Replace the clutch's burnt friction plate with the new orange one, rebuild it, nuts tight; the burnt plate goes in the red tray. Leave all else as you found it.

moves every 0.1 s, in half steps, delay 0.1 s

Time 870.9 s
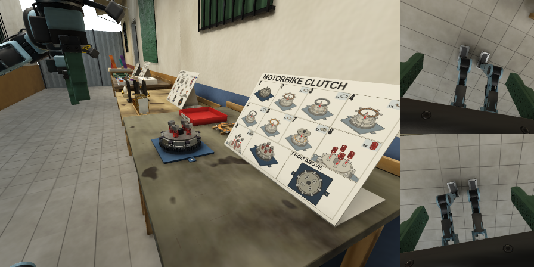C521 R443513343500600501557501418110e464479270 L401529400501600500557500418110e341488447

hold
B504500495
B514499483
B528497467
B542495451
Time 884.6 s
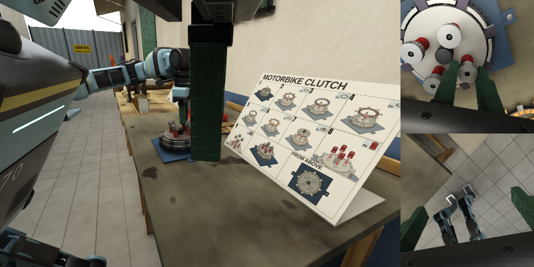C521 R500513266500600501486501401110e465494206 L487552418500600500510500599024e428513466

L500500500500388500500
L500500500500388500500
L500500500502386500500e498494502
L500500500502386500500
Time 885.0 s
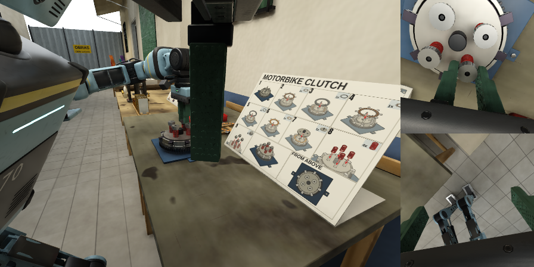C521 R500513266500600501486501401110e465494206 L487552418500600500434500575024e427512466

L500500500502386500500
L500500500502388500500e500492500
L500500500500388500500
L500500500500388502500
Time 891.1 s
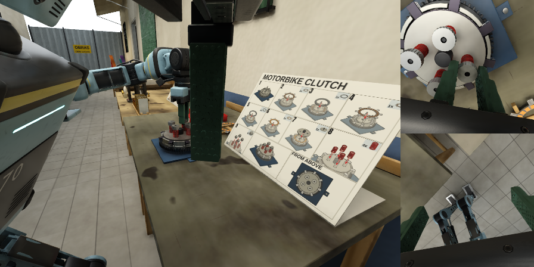C521 R500513266500600501486501401110e465493206 L487552418500600500534500594024e428513466

L500500500500492500500
L500500500500452500500e496492502
L500500500502410500500
L500500500502392500500
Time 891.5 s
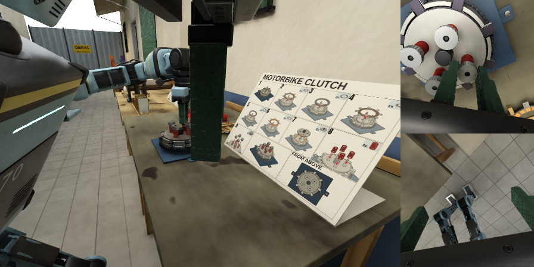C521 R500513266500600501486501401110e465494206 L487552418500600500519500598024e427513466

L500500500502390500500
L500500500502388500500e500490500
L500500500502388500500
L500500500502388500500
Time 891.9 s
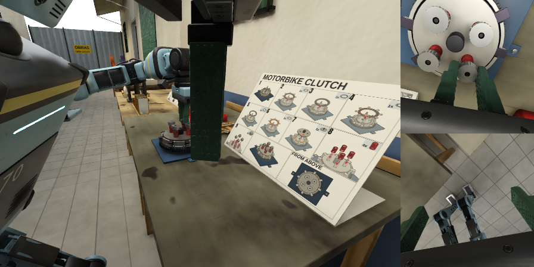C521 R500513266500600501486501401110e465493206 L487551418500600500442500581024e427512466

L500500500502386500500e502496500
L500500500500386502500
Re500500500 L500500500500388502500e500490498
L500500500500388502500
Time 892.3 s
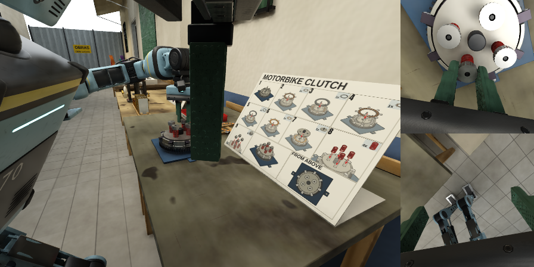C521 R500513266500600501486501401110e465493206 L487551418500600500401500511024e427511466

L500500500502386502500
L500500500502388502500e498492500
L500500500500388500500
L500500500500386500500
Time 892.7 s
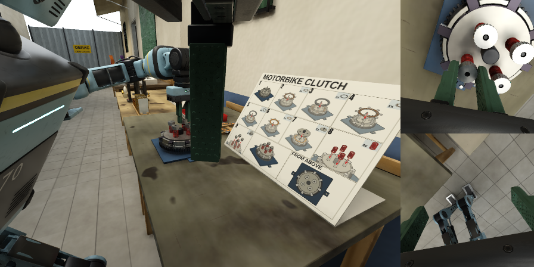C521 R500513266500600501486501401110e465493206 L487551418500600500425500434024e427509466

L500500500500386500500e500492498
L500500500500388500500
L500500500500388500500
L500500500502388500500e498492500
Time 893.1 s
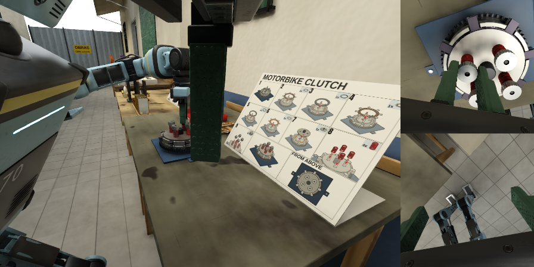C521 R500513266500600501486501401110e465494206 L487551418500600500500500400024e426508466

L500500500502388500500
L500500500502388500500
L500500500500388502500e500490498
L500500500500386502500
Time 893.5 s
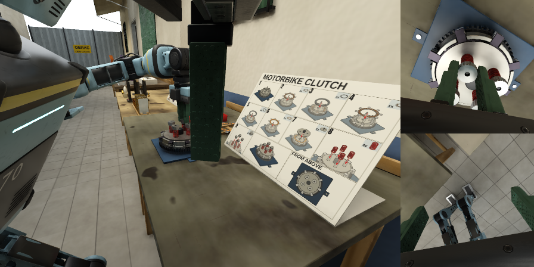C521 R500513266500600501486501401110e465493206 L487551418500600500574500432024e426507466

L500500500502386500500
L500500500502388500500
L500500500500396500500e500492498
L500500500500434500500
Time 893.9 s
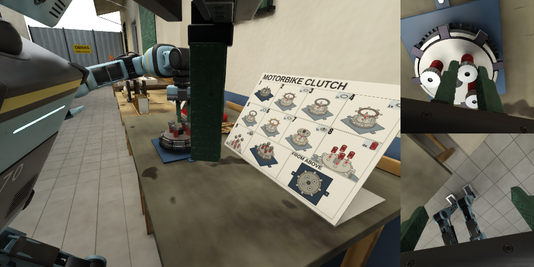C521 R500513266500600501486501401110e465494206 L487551418500600500600500510023e426506466

L500500500500474502500
hold
hold
L500500500500500500510
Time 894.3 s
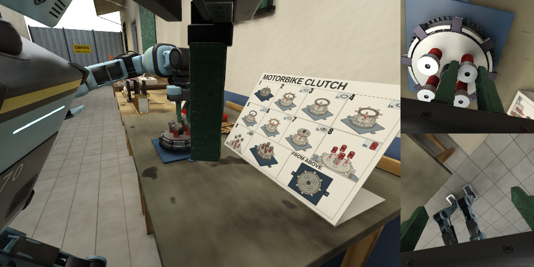C521 R500513266500600501486501401110e465494206 L487551418500600500592500539023e426505466

L500500500500500500509
hold
hold
L500500500500508500500
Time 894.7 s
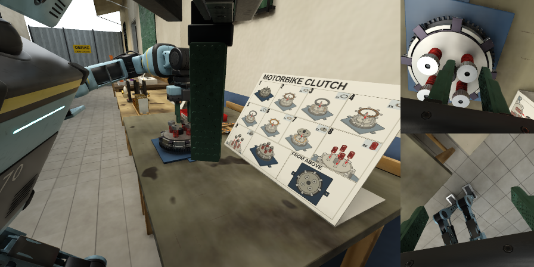C521 R500513266500600501486501401110e465494206 L487551418500600500592500539032e426505466

L500500500500548500500
L500500500500588500500
L500500500500608500500e502504500
L500500500500612500500
